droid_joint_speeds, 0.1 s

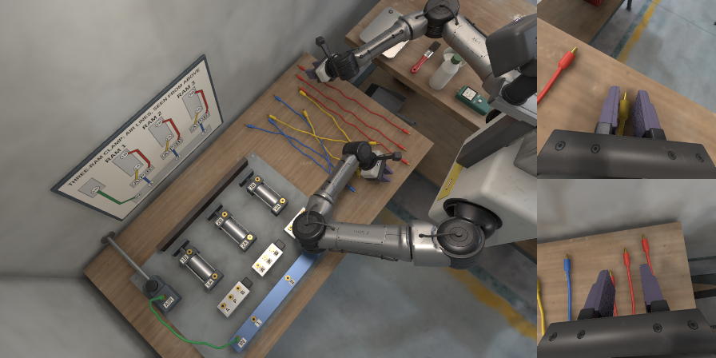R joints 82 36 -101 96 38 -64 -96, 652 -185 97, 68 -8 -73, -12 -99 0, 35. L joints 61 26 -97 116 110 -75 95, 221 16 33, -77 -17 -61, -21 98 0, 21. Torso joints 283. Base. Camera 373 565 1170, 17 -26 -95, -84 -54 0

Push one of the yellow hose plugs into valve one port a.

[0.00, 0.01, 0.00, 0.01, 0.00, 0.00, 0.00, 0.62, -0.05, -0.02, -0.03, -0.06, -0.05, 0.02, -0.05, 0.81, 0.000, 0.000, 0.000, 0.00]
